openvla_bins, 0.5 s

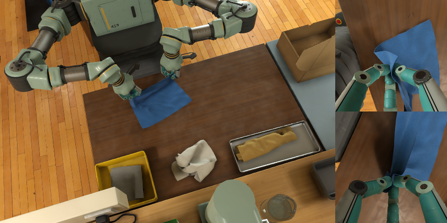R -144 -81 1198, 30 27 91, 27 90 -35, 2, tips 0 -6 145, 7 7 146, -6 8 146. L 17 -161 1231, 0 45 89, 65 68 -34, 0, tips 0 9 148, 6 -6 149, -5 -4 148. Base. Camera 1953, -7 -41 -91

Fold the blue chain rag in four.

144 154 131 143 141 171 0 128 128 128 128 128 128 128 128 128 142 149 132 129 135 140 64 128 128 128 128 128 128 128 128 128 128 128 128
